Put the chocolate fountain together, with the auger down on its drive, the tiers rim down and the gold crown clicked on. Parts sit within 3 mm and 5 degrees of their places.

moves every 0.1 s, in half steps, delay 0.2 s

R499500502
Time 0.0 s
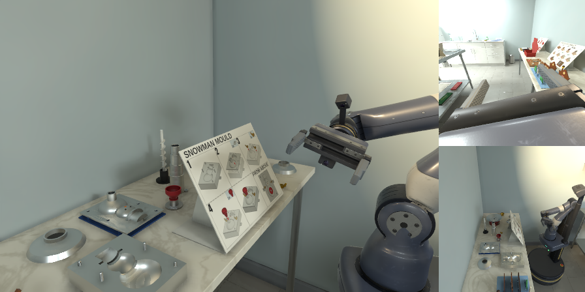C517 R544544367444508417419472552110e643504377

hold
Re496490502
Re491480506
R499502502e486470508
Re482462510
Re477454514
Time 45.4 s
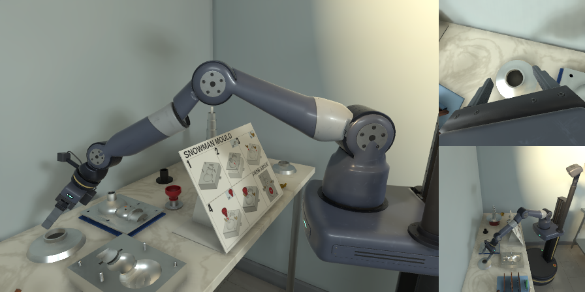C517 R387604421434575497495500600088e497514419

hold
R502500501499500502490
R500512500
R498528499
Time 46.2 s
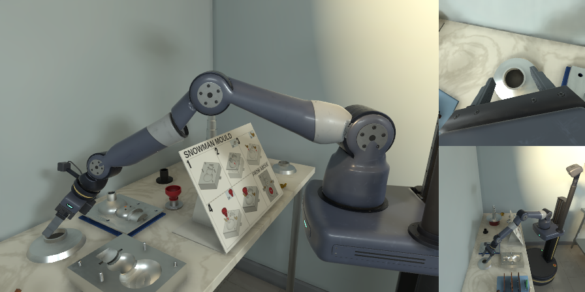C517 R386611421433574497495500600078e495521419

R496514500
hold
R503498499
hold
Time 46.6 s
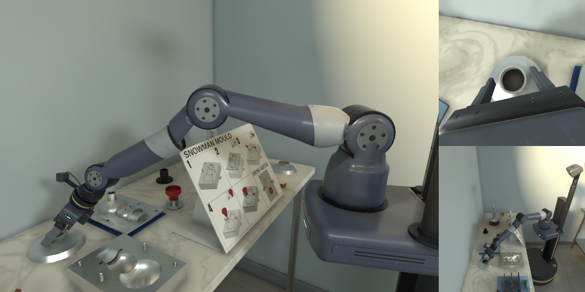C517 R384616421433574497495500600078e494526419

R502498501500500500460
R502498501500500500460
R502498501500500500460
R502498501500500500460
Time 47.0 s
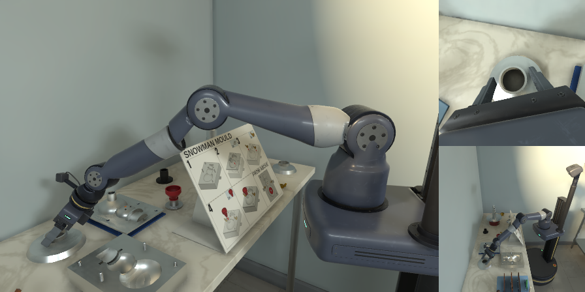C517 R384616421433574497495500600065e494526419

R503500502500500500460
R502502501500500500490
R502500501500500500490
R502500501498500499490
hold
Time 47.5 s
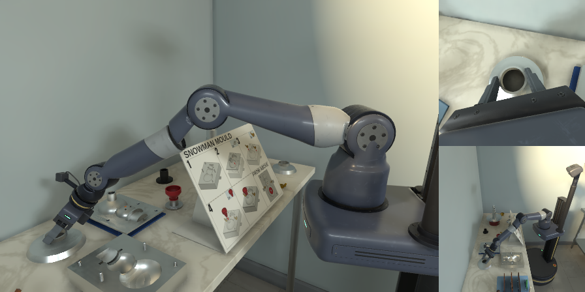C517 R384616421433574497495500600057e494526418

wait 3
R503476499
R504450500
R502420504
R506406509
R517402522
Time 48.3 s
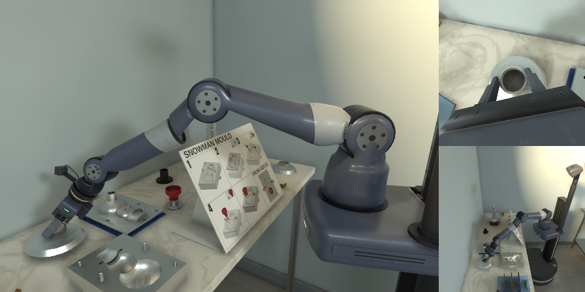C517 R384607421433574497495500600057e495518419

R531410538
R544424559500504500500
R554442573500508500500
R561454581500508500500
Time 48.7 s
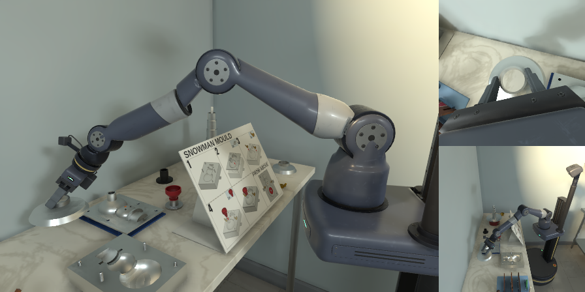C517 R390588429433574497496500600057e502501422

R563456585500508500500
R563458585500508500500
R562462582500510500500
R562462582500510500500
